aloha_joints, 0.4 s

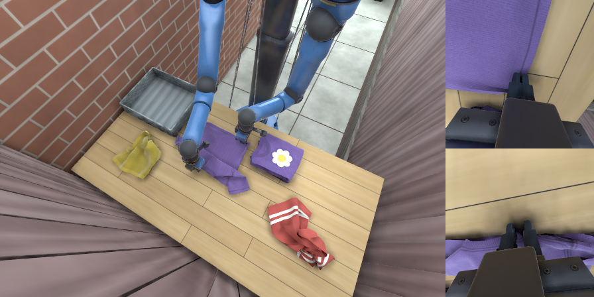R joints -19 35 61 0 -97 19, 607 -30 17, -1 0 -100, 1 -100 0, 17. L joints -22 -5 119 0 -113 -68, 366 100 19, 0 0 -100, -100 -1 0, 2. Torso joints 652. Base. Camera 816 274 977, -34 -23 -91, -51 86 -3
[-0.386, -0.095, 2.071, -0.003, -1.977, -1.181, 0.02, -0.338, 0.616, 1.067, 0.003, -1.687, 0.332, 0.18, 0.652, 0.000, 0.000, 0.000]

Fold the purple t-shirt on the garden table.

[-0.386, -0.095, 2.070, -0.003, -1.977, -1.180, 0.04, -0.337, 0.617, 1.057, 0.004, -1.679, 0.332, 0.02, 0.652, 0.000, 0.000, 0.000]
